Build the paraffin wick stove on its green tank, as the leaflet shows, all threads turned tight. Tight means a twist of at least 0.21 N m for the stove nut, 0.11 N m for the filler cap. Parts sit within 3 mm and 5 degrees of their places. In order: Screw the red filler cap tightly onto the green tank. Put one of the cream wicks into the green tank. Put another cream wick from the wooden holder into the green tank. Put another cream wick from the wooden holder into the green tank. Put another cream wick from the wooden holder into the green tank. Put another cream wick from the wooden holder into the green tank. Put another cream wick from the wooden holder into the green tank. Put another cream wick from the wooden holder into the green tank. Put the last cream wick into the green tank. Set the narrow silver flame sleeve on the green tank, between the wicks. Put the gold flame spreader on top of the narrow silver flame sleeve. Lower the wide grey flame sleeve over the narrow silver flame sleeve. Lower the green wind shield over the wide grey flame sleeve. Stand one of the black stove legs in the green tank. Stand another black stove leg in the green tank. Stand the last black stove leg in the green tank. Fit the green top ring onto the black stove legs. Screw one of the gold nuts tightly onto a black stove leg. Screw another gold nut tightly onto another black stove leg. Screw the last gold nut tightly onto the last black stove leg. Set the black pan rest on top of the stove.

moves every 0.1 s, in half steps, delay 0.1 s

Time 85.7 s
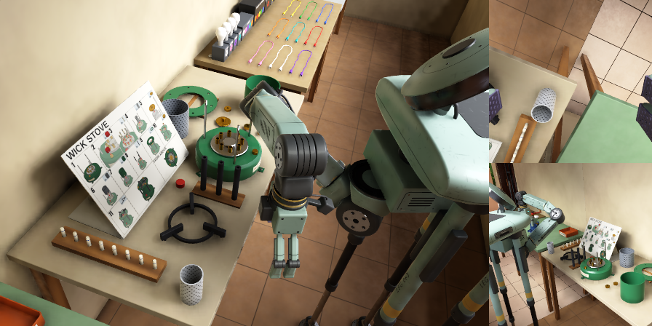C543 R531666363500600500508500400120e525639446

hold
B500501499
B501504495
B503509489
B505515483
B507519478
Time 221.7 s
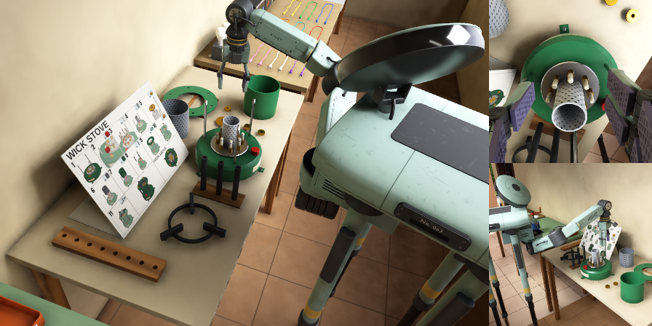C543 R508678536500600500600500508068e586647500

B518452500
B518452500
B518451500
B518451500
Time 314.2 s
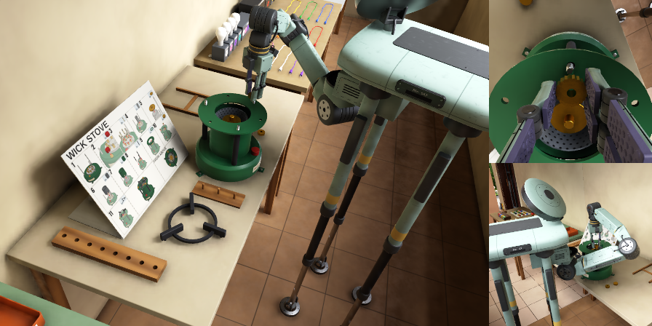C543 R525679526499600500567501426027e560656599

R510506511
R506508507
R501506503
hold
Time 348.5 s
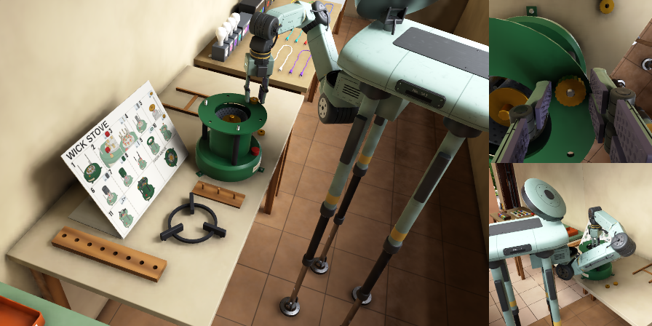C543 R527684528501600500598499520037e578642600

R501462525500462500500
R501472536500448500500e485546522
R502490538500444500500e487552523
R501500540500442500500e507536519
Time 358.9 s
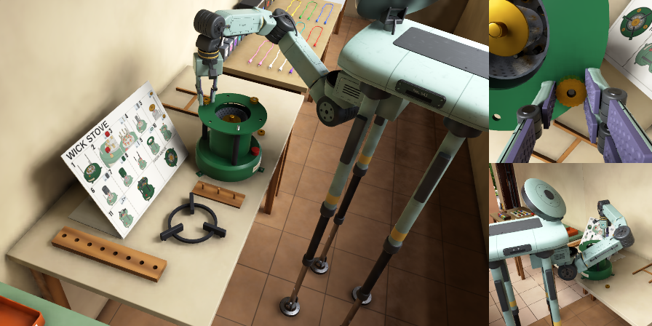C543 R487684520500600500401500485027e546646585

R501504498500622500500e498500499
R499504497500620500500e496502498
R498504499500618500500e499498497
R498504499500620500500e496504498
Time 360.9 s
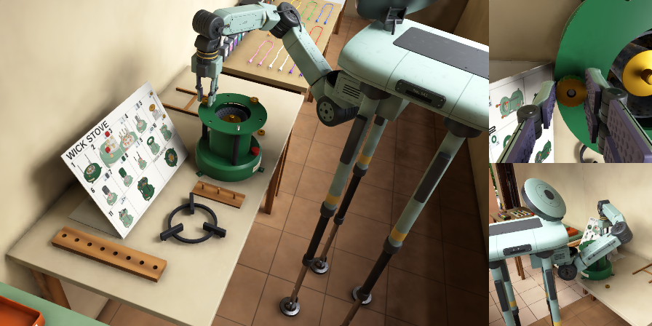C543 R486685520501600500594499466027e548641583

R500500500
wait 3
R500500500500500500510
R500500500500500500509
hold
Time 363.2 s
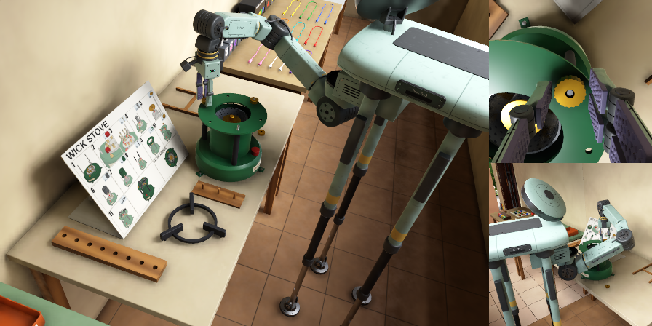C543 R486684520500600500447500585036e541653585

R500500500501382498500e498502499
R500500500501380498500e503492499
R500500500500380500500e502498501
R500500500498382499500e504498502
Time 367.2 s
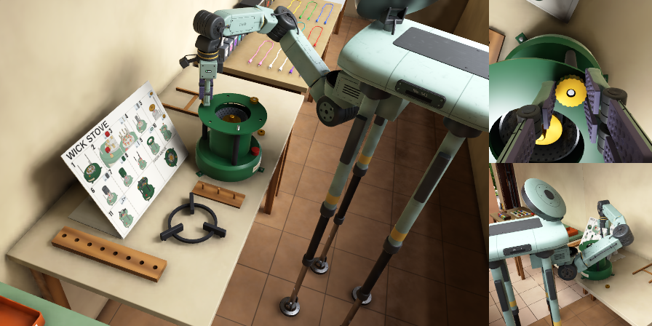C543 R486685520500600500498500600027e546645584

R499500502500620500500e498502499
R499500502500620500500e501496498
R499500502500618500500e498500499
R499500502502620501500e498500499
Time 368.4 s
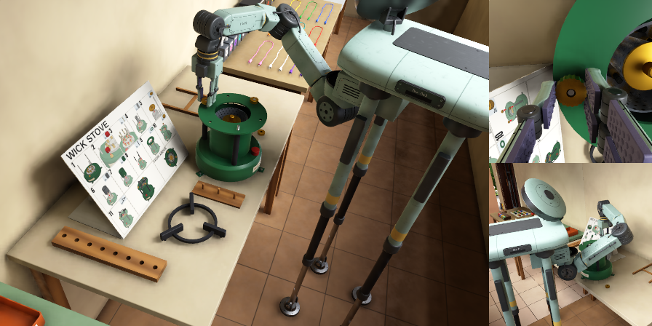C543 R486685520500600500591500457027e548642584

R502500501501498498510
R502500501501498498509
hold
hold
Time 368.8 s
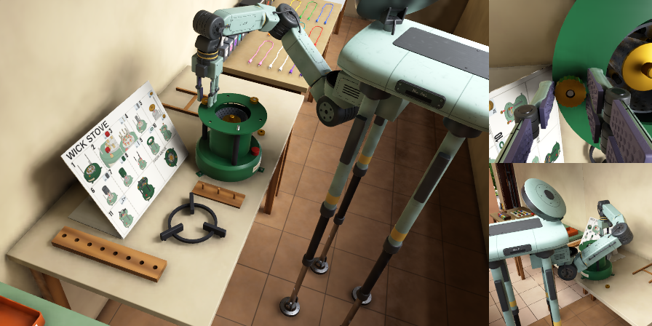C543 R486685520501600500591499458034e548642584

R500500500500498500500
R498500499500464500500
R500500500500420500500e479536508
R500500500500394500500
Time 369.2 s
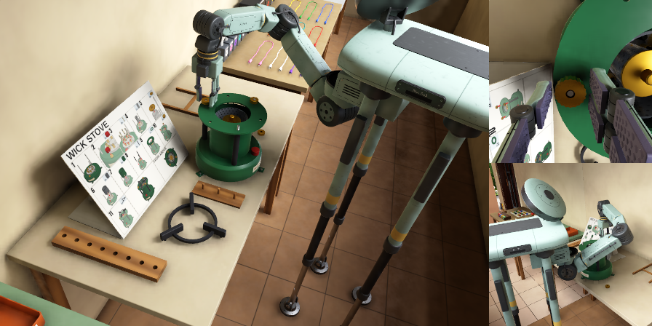C543 R486685520501600500596500473036e547643584

R500502500500388500500
R500500500500388500500
R500500500500386500500e486526502
R500500500500386500500e491516500
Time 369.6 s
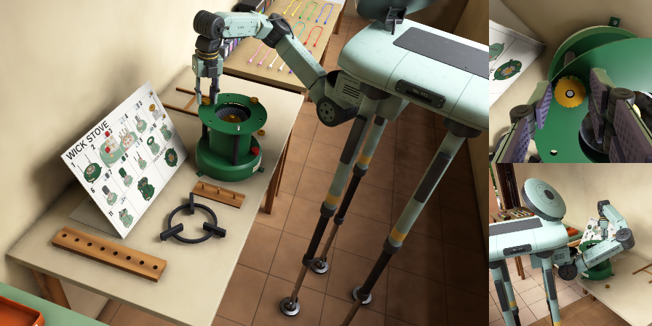C543 R486685520500600500586500550036e542651585

R501500498500388500500e500500500
R500500500498384499500e498502499
R500500500500388500500e502498501
R500500500500388500500e497506501
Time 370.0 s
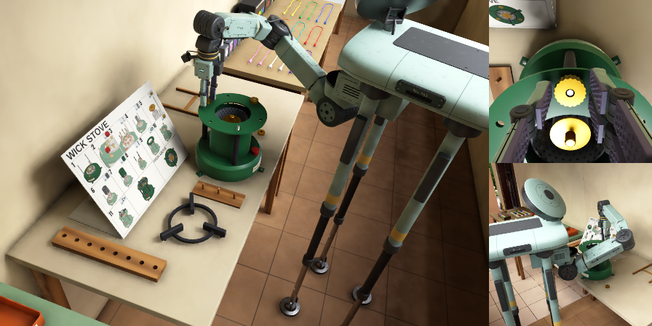C543 R486685520500600500525500597036e541653585

R500500500500386500500e501494498
R500500500501384498500e498502499
R499500502500384500500e503496499
R500500500498386499500e497506501
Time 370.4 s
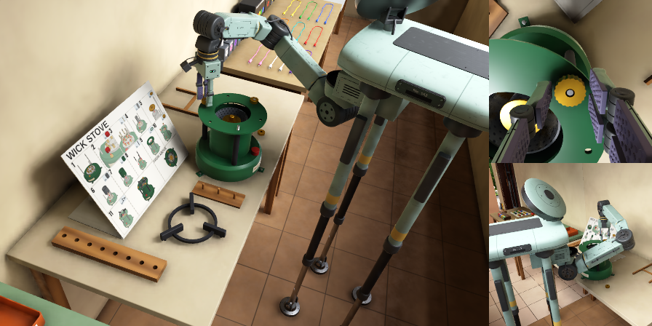C543 R486685520500600501447500585036e541653585

R500500500500388500500e502496501
R500500500500386500500e498502499
R500500500500386500500e503496499
R500500500498384499500e498504499
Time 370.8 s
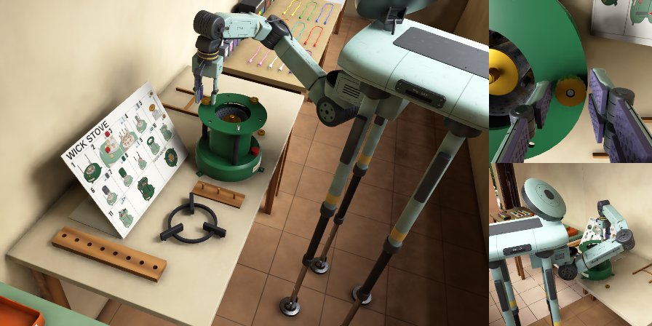C543 R486685520500600500402500521036e541653585

R500500500500388500500e500498500
R500500500500386500500e496506500
R500500500500388500500e501494498
R500500500500386500500e498502499
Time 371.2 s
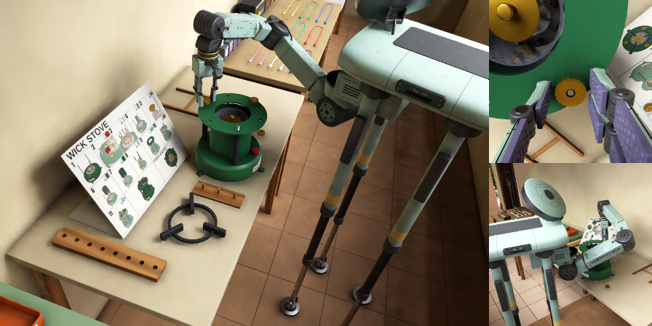C543 R486685520500600500417500444036e541654585

R500500500500386500500e503494499
R500500500500384500500e496504498
R500500500501386498500e501496498
R500500500500384500500e496504498
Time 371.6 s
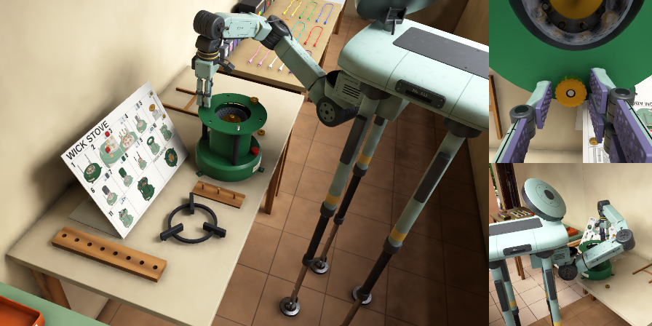C543 R486685520500600500493500400036e541654585

R500500500500390500500
R500500500500408500500
R500502500500434500500e494510499
R500500500500464500500
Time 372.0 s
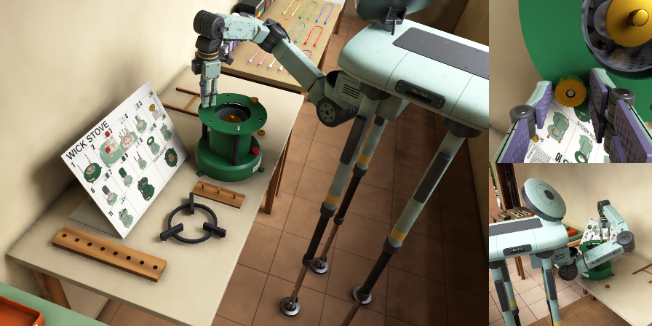C543 R486685520500600500551500414036e539657585

hold
hold
R500500500500500500500
R500500500500500500464
hold
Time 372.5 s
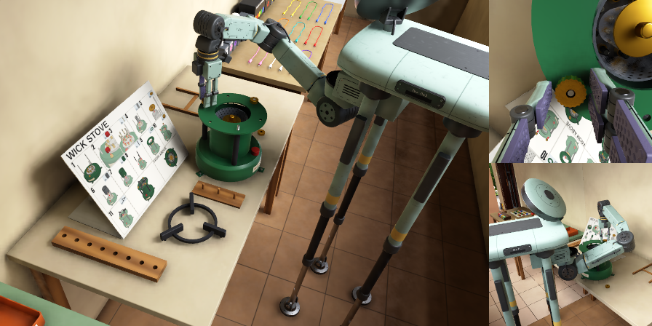C543 R486685520500600500559500419036e539657585

hold
hold
hold
hold
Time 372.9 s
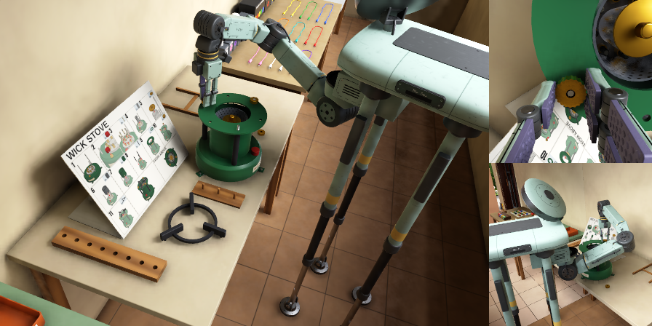C543 R486685520500600500559500419028e539657585

R500500500500502500500
R500500500500538500500e509480500
R500500500500582500500
R500500500500612500500
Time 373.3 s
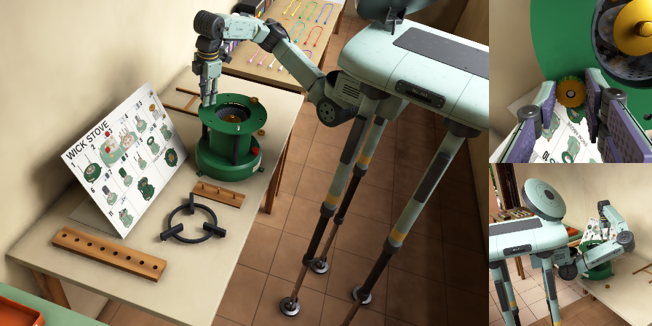C543 R486685520500600500552500414027e540655585

R500500500500618500500
R500500500500618500500e528452493
R500500500502618501500e516470494
R500500500502622501500e509482495
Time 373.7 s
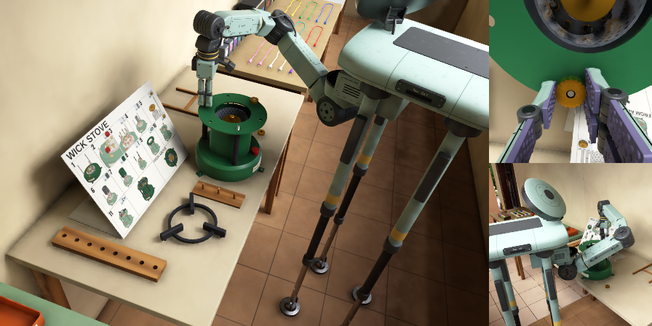C543 R487685520500600500475500403027e545647585

R500500500500618500500e498500499
R499500502500618500500e500500500
R499500502502618501500e500500500
R499500502502620501500e498502499
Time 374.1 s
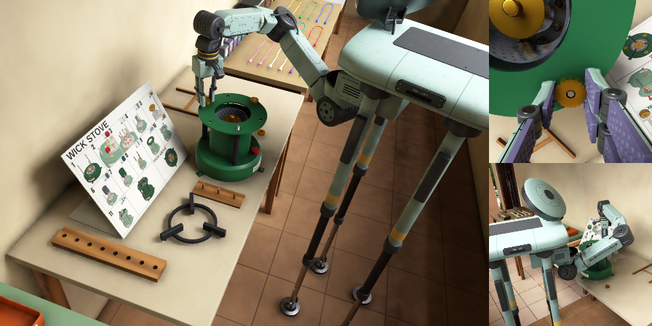C543 R487685520500600500411500455027e546645585

R499500502500618500500e501498498
R499500502500618500500e498502499
R500500500502618501500e498500499
R502500501502622501500e498500499
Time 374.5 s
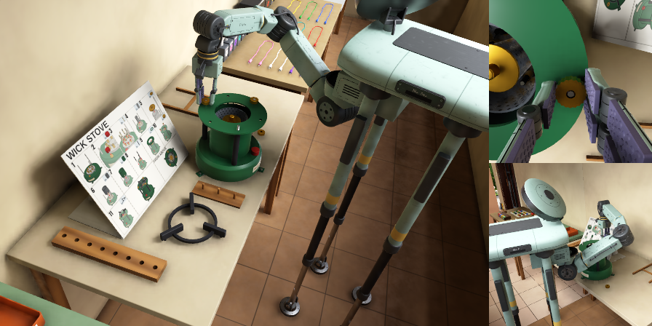C543 R486685520500600500406500535027e546645584

R502500501500618500500e496502498
R502500501500620500500e500500500
R502500501500618500500e498502499
R502500501500618500500e505492498
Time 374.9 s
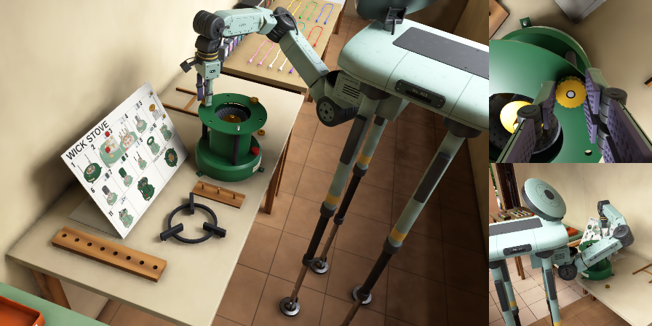C543 R486685520500600500465500594027e546645584

R502500501500618500500e501496498
R502500501501620498500e501496498
R502502501501618498500e498500499
R503502499502620501500e498502499
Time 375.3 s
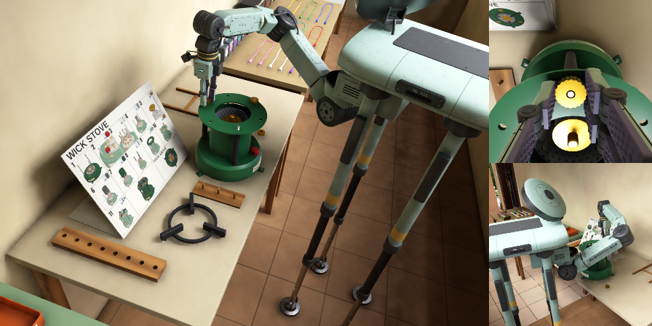C543 R486685520500600500546500589027e546645584

R503502499502622501500e501496498
R501502498501622498500e498502499
R501502498501616498500e504490497
R501502498500608500500
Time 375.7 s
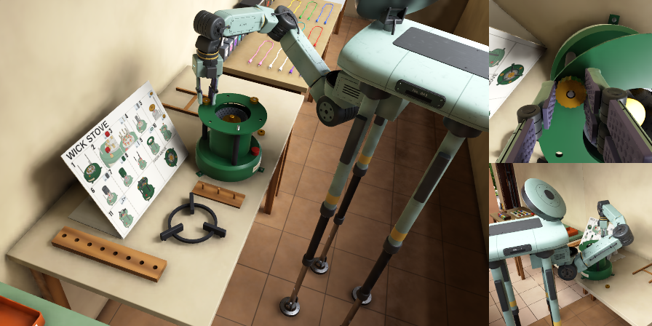C543 R486685520500600500597500525027e546644584

R501502498500594500500e514476493
R501502498500560500500
R501500498500526500500e499502502
hold
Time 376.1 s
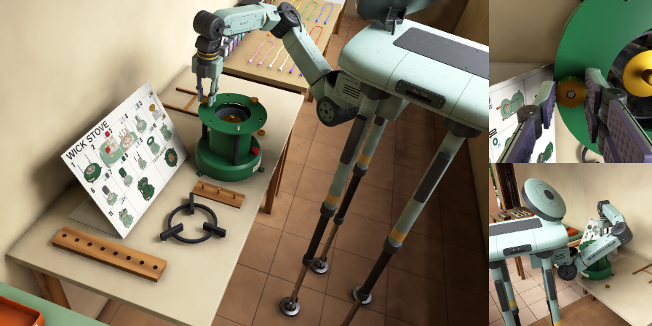C543 R486685520500600501592500462027e548641583

hold
R499500497500500500510
hold
hold
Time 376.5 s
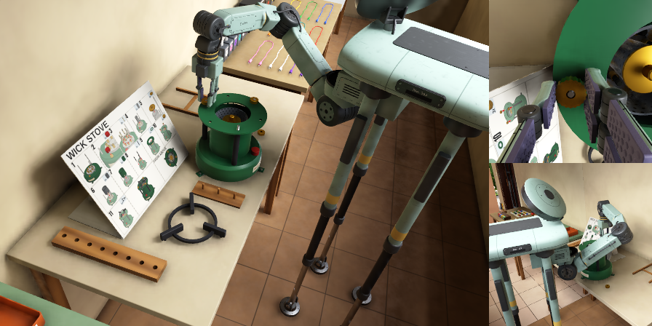C543 R486685520500600501591500459027e548641583

hold
R501500503500496500500
R501500503500462500500
R500500500498416499500
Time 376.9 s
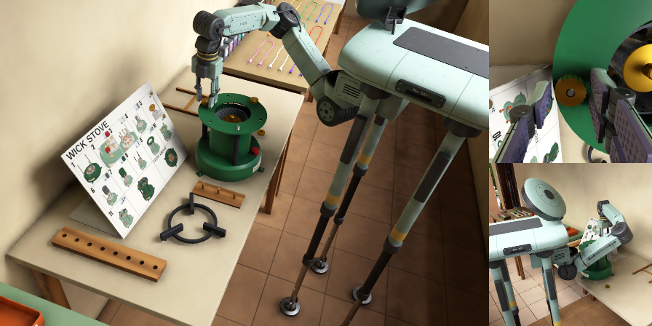C543 R486685520500600501592500460037e548641583

R498502499498388499500
R498502499500384500500e472550507
R500500500500382500500
R500500500500382500500e481534502
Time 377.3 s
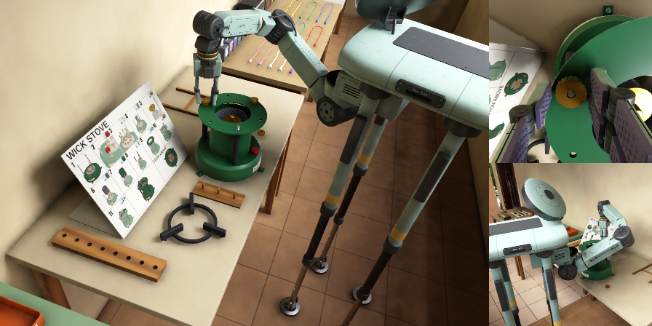C543 R486685520500600500596500527037e544649585

R500500500500382500500e491514500
R501500498500380500500e496504498
R501500498500378500500e500500500
R500500500500380500500e498502499
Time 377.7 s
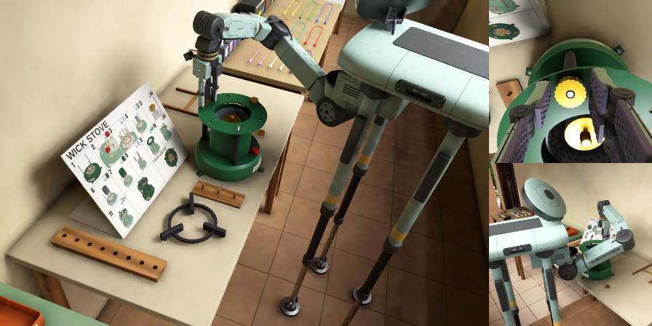C543 R486685520500600500545500589037e541653585

R499500502500380500500e500500500
R500500500500380500500e504494500
R500500500500380500500e500498500
R500500500500380500500e500498500
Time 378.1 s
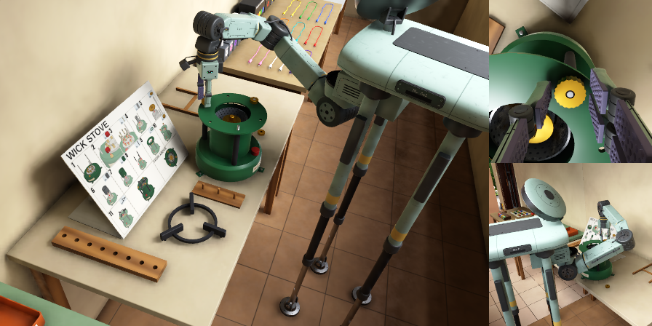C543 R486685520500600500464500593037e541653585

R500500500499380497500e496506500
R502500501501382498500e499498497
R500500500500380500500e498504499
R500500500500380500500e502498501
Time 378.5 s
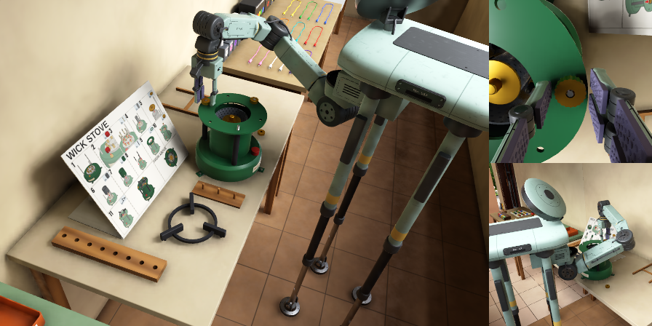C543 R486685520500600501403500525037e541654585

R500500500498382499500e499504502
R500500500498382499500e504492500
R500500500500380500500
R500500500500380500500e501496498
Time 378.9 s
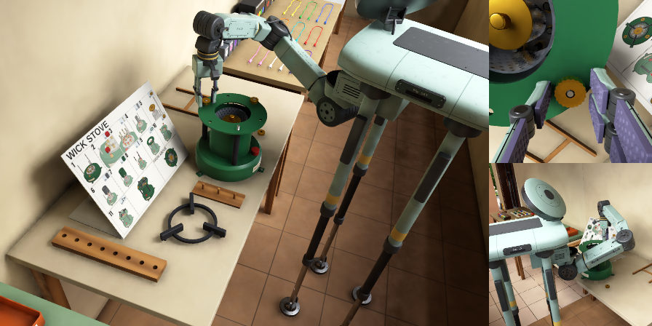C543 R486685520500600500411500454037e541654585

R500500500500382500500e497506501
R499500502500380500500e503494499
R500500500500380500500e502498501
R500500500501382498500e503492499
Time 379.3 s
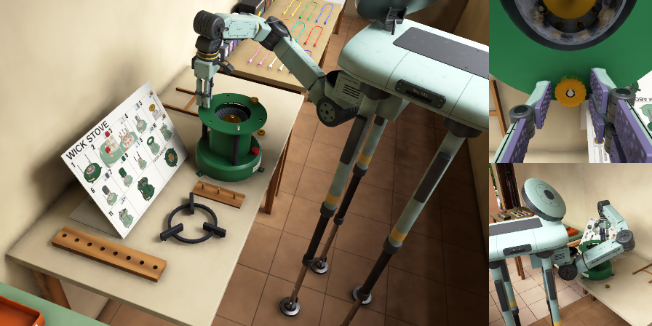C543 R486685520500600500476500403037e541654585

R500500500500390500500
R500500500500406500463
R500502500500442500500
R500500500500474500500
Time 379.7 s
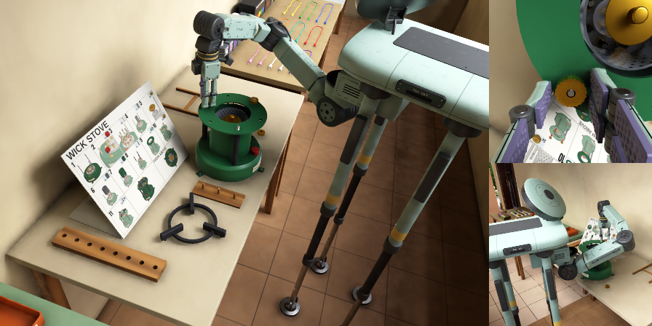C543 R486685520500600500549500413037e540656585

hold
hold
hold
R501498498500504500500
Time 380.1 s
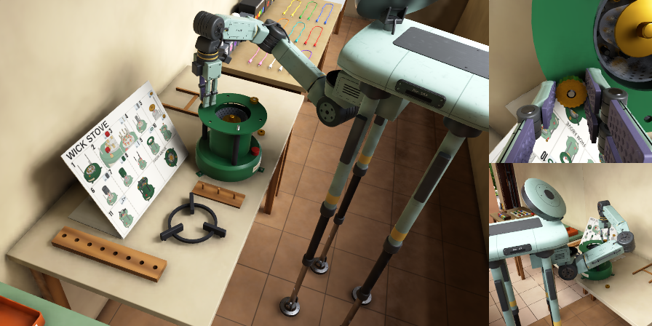C543 R486685520500600500559500419027e539657585

R501498498500538500500
R501498498500584500500e519464498
R501500498500610500500
R500500500500616500500
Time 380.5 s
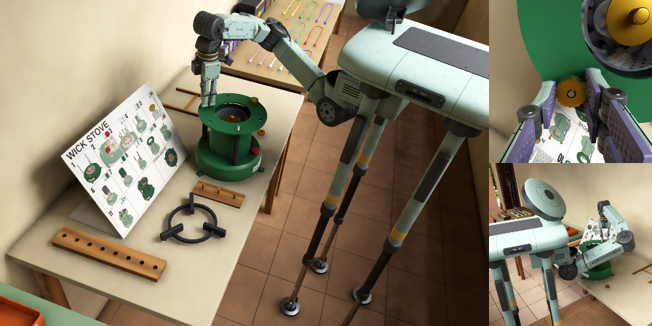C543 R486685520500600500534500406027e541654585

R500500500500618500500
R501500498500618500500
R501500498500620500500e512476494
R501500498500620500500e498500499
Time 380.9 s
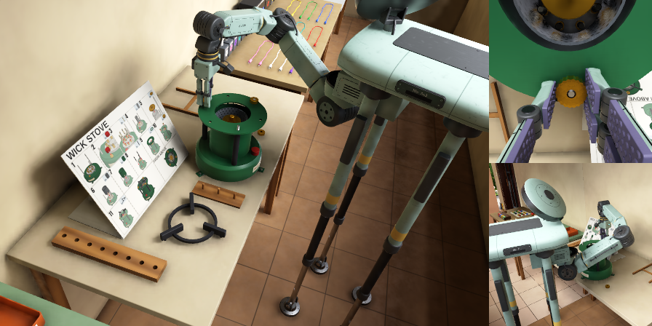C543 R486685520500600500445500417027e546644584

R500500500500620500500e498502499
R498500499502620501500e496502498
R498500499502618501500e496500498
R498500499500618500500e498500499
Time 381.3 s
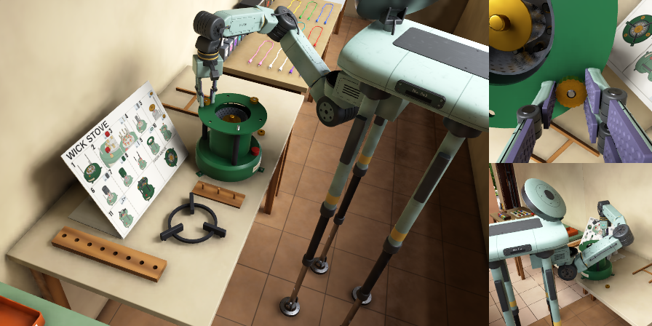C543 R487685520500600500403500475027e546645584

R498500499500622500500e497504501
R500500500500622500500e500500500
R500500500500618500500e497504501
R500500500502618501500e498502499
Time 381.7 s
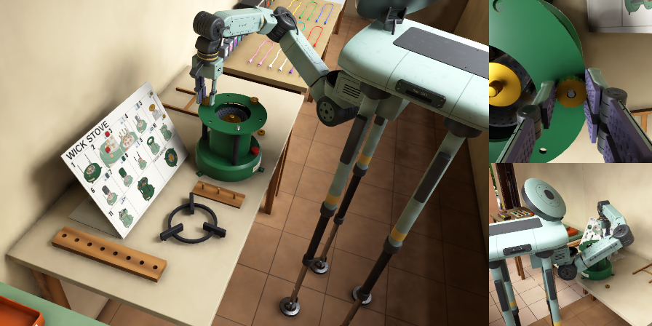C543 R487685520501600500417500556027e546645584

R500500500502618501500e498500499
R500500500502618501500e498502499
R500500500502622501500e501496498
R499500502502622501500e498502499
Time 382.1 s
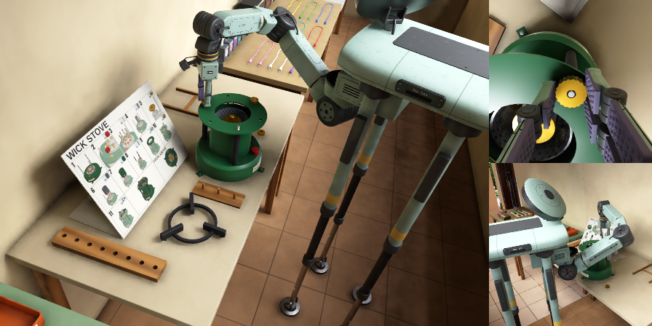C543 R486686520501600500485500599027e546645585

R500500500502620501500e505490498
R500500500502620501500e501496498
R500500500502620501500e501496498
R500500500501618498500e501498498
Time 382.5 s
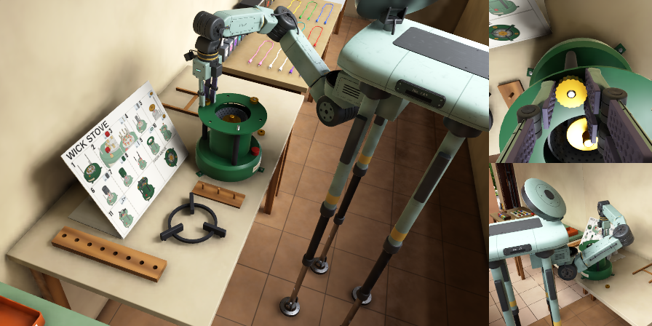C543 R486686520500600500564500576027e546645585

R502500501501620498500e498502499
R502500501500618500500e503496499
R502500501500608500500
R502500501500592500500
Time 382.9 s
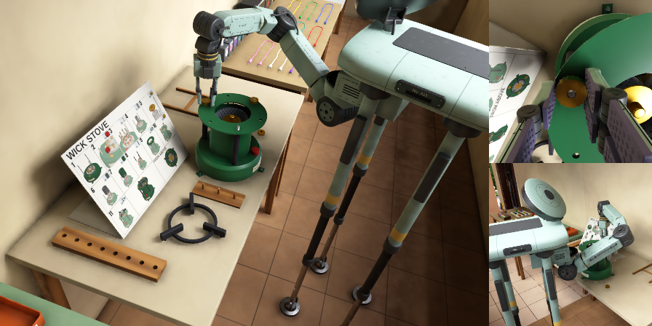C543 R486686520500600500600500503027e546645584

R500500500500562500500
R500500500501526498500
hold
hold
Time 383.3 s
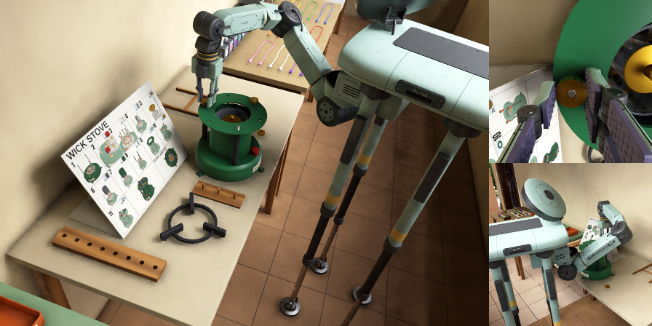C543 R486686520500600500591500459027e549640583

R500500500500500500510
R500500500500500500509
hold
hold
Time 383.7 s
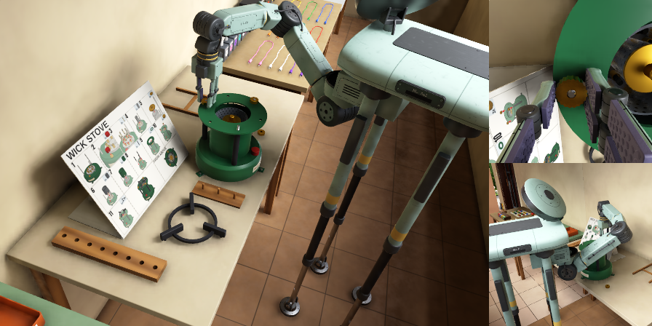C543 R486686520500600500591500459030e549639583

hold
hold
R500500500500482500500
R502500501500442500500e482530509
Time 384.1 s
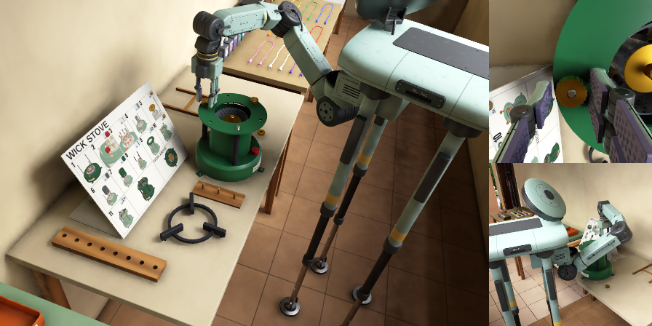C543 R486686520500600500591500460036e549639583

R500500500500406500500
R500500500500388500500
R501500498500386500500
R501500498500384500500e474544503
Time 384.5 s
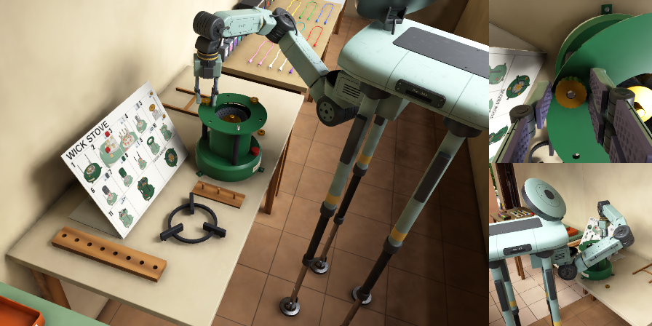C543 R486686520500600500597500524036e545646585

R500500500500386500500
R499500502500386500500e488520501
R500500500501386498500
R500500500501386498500e501496498
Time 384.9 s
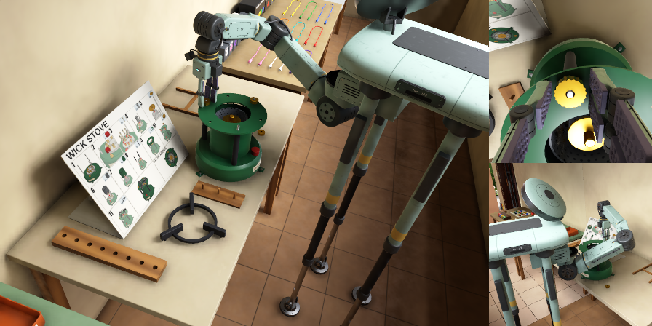C543 R486685520500600500550500586036e541654586

R500502500498384499500
R502500501500386500500e506492501
R500500500500386500500
R500500500500388500500e504492500
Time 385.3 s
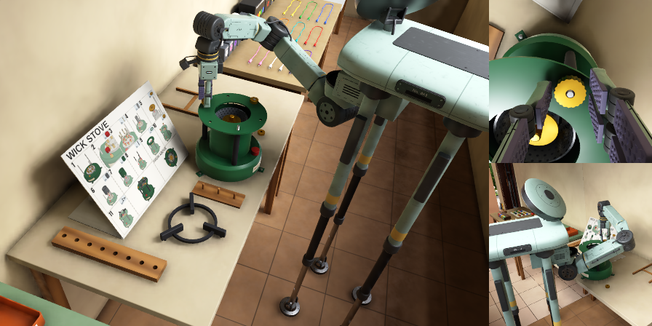C543 R486686520500600501472500596036e541655585

R500500500498386499500e502498501
R500500500500386500500e506488501
R500500500500384500500e500500500
R500500500500388500500e503496499
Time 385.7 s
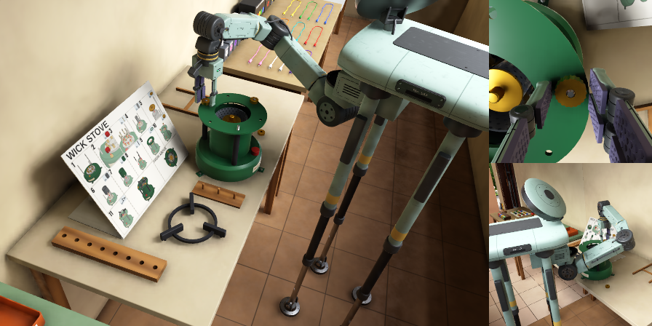C543 R486686520500600500412500547036e541654585

R500500500498384499500e498504499
R500498500500384500500e499496497
R500500500500386500500e496506500
R500500500500386500500e500498500
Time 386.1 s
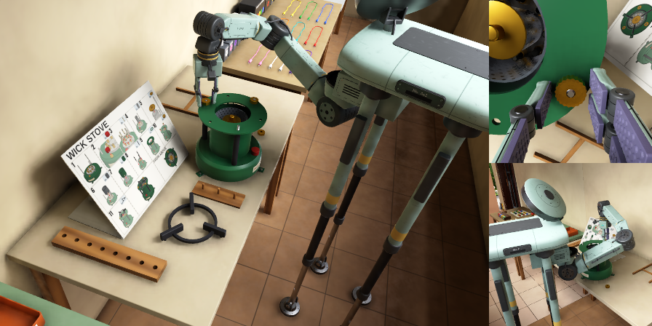C543 R486685520500600500405500468036e541654585

R500502500498384499500e498502499
R500500500500386500500e503494499
R500500500500394500500
R500498500500418500500e494508499
